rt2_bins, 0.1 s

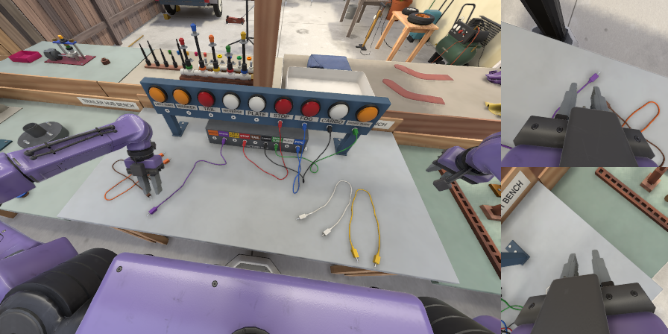R 471 -544 183, 39 -32 -86, -64 -77 0, 29. L 336 379 98, -50 -6 -87, -11 99 -1, 29. Base. Head 7 56. Camera 121 9 625, 55 7 -83, 12 -99 0

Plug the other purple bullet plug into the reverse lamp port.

0 128 128 128 128 128 128 176 125 130 126 128 128 113 176 128 128 128 128 128
